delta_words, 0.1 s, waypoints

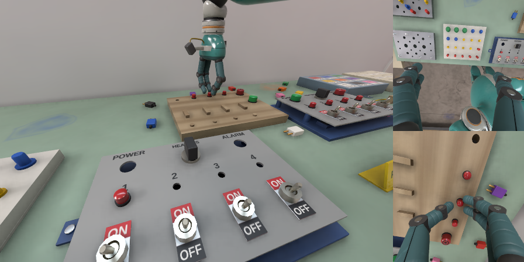R 45 135 459, 0 100 1, -55 0 84, 17, tips 0 -18 146, 12 16 147, -12 16 147. L -360 -208 4, 0 100 0, 95 0 30, 126, tips 0 75 145, 12 -74 147, -12 -74 147. Base. Head -18 33. Camera 183, 0 55 84, 100 0 0

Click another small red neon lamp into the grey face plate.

R down 9 away 1 close 1t500500500i500500500m500500500 L right 1 up 1 near 1 tipaway 0 B499500500 E500499
